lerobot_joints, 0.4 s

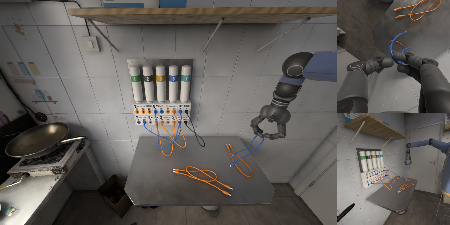R joints 127 55 -123 110 -82 18 91, 701 -419 331, 0 0 -100, 67 74 0, 1, tips 0 -10 158, 15 6 160, -15 19 159. Torso joints 713. Base. Head 7 31. Camera 146 3 773, 85 11 -51, 13 -99 -1
{"j1.pos": 127.1, "j2.pos": 55.4, "j3.pos": -122.6, "j4.pos": 109.5, "j5.pos": -82.2, "j6.pos": 18.0, "j7.pos": 91.5, "grip.pos": 0, "thumb_x.pos": 0.0, "thumb_y.pos": -10.4, "thumb_z.pos": 157.6, "index_x.pos": 15.2, "index_y.pos": 6.4, "index_z.pos": 160.4, "middle_x.pos": -15.2, "middle_y.pos": 19.0, "middle_z.pos": 158.8, "t1.pos": 713.2, "forward.pos": 0.0, "left.pos": 0.0, "turn_left.pos": 0.0, "pan.pos": 7.5, "tilt.pos": 30.8}

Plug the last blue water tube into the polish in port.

{"j1.pos": 127.1, "j2.pos": 55.4, "j3.pos": -122.6, "j4.pos": 109.6, "j5.pos": -82.2, "j6.pos": 18.0, "j7.pos": 91.5, "grip.pos": 0, "thumb_x.pos": 0.0, "thumb_y.pos": -9.6, "thumb_z.pos": 157.1, "index_x.pos": 15.2, "index_y.pos": 3.7, "index_z.pos": 158.6, "middle_x.pos": -15.2, "middle_y.pos": 18.9, "middle_z.pos": 159.1, "t1.pos": 713.2, "forward.pos": 0.2, "left.pos": 0.1, "turn_left.pos": 0.0, "pan.pos": 7.4, "tilt.pos": 30.8}
